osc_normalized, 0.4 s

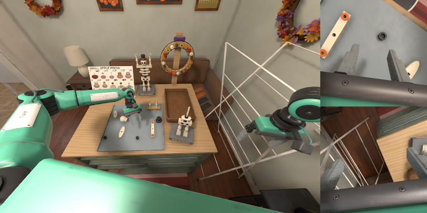R 389 -323 345, 0 0 -100, 0 100 0, 110. L 518 254 134, -38 -27 -88, -58 81 1, 49. Base. Head 11 47. Camera 133 15 748, 67 13 -73, 19 -98 0

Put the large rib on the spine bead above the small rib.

[0.000, 0.000, 0.000, 0.000, 0.000, 0.000, -1.00, -0.039, 0.419, -0.227, 0.003, -0.003, -0.438, 0.10, 0.000, 0.000, 0.000, 0.000, 0.000]
